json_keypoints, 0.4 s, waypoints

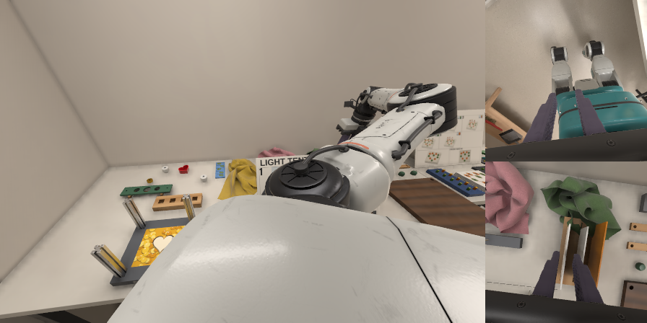R -175 -807 151, 6 -16 -98, -94 -35 0, 25. L 259 94 278, -34 0 -94, 0 -100 0, 34. Base. Head -75 35. Camera 93 -85 541, 21 -79 -57, -97 -26 0
{"right": {"points": [-182.4, -787.0, 269.0, -153.9, -798.9, 151.0, -195.8, -814.4, 150.9]}, "left": {"points": [299.7, 94.6, 391.1, 258.9, 67.0, 278.3, 258.7, 121.5, 278.2]}, "base": [0.0, 0.0, 0.000], "head": [-1.307, 0.611]}

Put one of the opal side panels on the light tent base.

{"right": {"points": [-180.5, -788.2, 223.0, -152.1, -800.1, 104.9, -194.0, -815.7, 104.9]}, "left": {"points": [299.7, 94.5, 391.1, 258.8, 67.0, 278.3, 258.6, 121.5, 278.2]}, "base": [-0.1, 0.0, 0.000], "head": [-1.305, 0.611]}
